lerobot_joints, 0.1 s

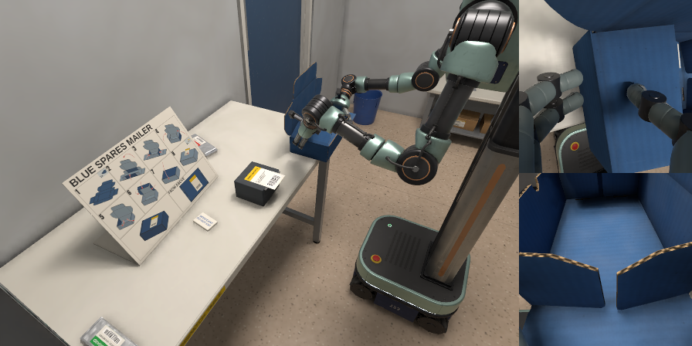R joints 16 0 62 70 -86 -11, 492 -16 36, -1 94 -34, 100 1 0, 126, tips 0 -85 137, 12 90 136, -12 89 136. L joints 0 21 109 47 -80 95, 501 217 96, 38 -47 -80, -16 -88 44, 39, tips 0 28 145, 12 -28 146, -12 -28 147. Torso joints 761. Base. Camera 85 1110 750, 44 -62 -64, -84 -54 -6
{"right_j1.pos": 16.4, "right_j2.pos": -0.1, "right_j3.pos": 61.9, "right_j4.pos": 70.2, "right_j5.pos": -86.2, "right_j6.pos": -11.3, "right_grip.pos": 100, "right_thumb_x.pos": 0.0, "right_thumb_y.pos": -85.3, "right_thumb_z.pos": 137.2, "right_index_x.pos": 11.5, "right_index_y.pos": 90.4, "right_index_z.pos": 135.8, "right_middle_x.pos": -11.5, "right_middle_y.pos": 88.5, "right_middle_z.pos": 136.5, "left_j1.pos": 0.4, "left_j2.pos": 21.1, "left_j3.pos": 109.1, "left_j4.pos": 47.2, "left_j5.pos": -80.4, "left_j6.pos": 95.2, "left_grip.pos": 31, "left_thumb_x.pos": 0.0, "left_thumb_y.pos": 28.4, "left_thumb_z.pos": 145.3, "left_index_x.pos": 11.5, "left_index_y.pos": -28.1, "left_index_z.pos": 146.5, "left_middle_x.pos": -11.5, "left_middle_y.pos": -28.0, "left_middle_z.pos": 146.6, "t1.pos": 761.1, "forward.pos": 0.0, "left.pos": 0.0, "turn_left.pos": 0.0}

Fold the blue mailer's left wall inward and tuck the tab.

{"right_j1.pos": 16.3, "right_j2.pos": -0.2, "right_j3.pos": 62.0, "right_j4.pos": 70.2, "right_j5.pos": -86.1, "right_j6.pos": -11.1, "right_grip.pos": 100, "right_thumb_x.pos": 0.0, "right_thumb_y.pos": -83.0, "right_thumb_z.pos": 137.9, "right_index_x.pos": 11.5, "right_index_y.pos": 87.2, "right_index_z.pos": 136.6, "right_middle_x.pos": -11.5, "right_middle_y.pos": 87.0, "right_middle_z.pos": 136.9, "left_j1.pos": 0.3, "left_j2.pos": 21.2, "left_j3.pos": 109.2, "left_j4.pos": 47.1, "left_j5.pos": -80.4, "left_j6.pos": 95.3, "left_grip.pos": 32, "left_thumb_x.pos": 0.0, "left_thumb_y.pos": 30.0, "left_thumb_z.pos": 145.6, "left_index_x.pos": 11.5, "left_index_y.pos": -28.2, "left_index_z.pos": 146.5, "left_middle_x.pos": -11.5, "left_middle_y.pos": -27.8, "left_middle_z.pos": 146.9, "t1.pos": 761.1, "forward.pos": 0.0, "left.pos": -0.1, "turn_left.pos": 0.0}
